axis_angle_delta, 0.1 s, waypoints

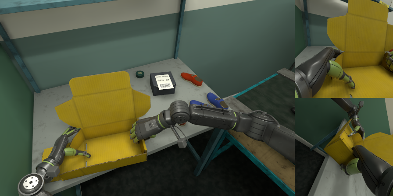R 502 36 21, 29 7 -95, 16 98 12, 9, tips 15 40 122, 21 65 124, 4 64 124, -12 65 121, -28 67 109. L 594 251 38, 21 -80 -57, -89 8 -44, 96, tips 18 15 121, 20 -96 126, 4 -106 125, -13 -107 122, -28 -104 102. Base. Camera 150 196 657, 63 -33 -71, -46 -89 1

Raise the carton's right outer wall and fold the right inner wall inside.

right position: 0.0 0.3 -0.1; rotation: 0.10 -0.97 0.23 0.8; gripper: 1.9; thumb: 0.0 -0.4 0.0; index: 0.0 0.5 0.0; middle: 0.0 0.6 0.0; ring: 0.0 0.5 0.0; little: 0.0 0.6 0.0
left position: -0.1 -0.3 -0.8; rotation: 0.22 -0.98 0.00 0.8; gripper: 9.5; thumb: -0.9 0.1 -0.1; index: 0.1 0.1 0.0; middle: 0.0 -0.1 0.0
base: 0.0 0.0 0.0
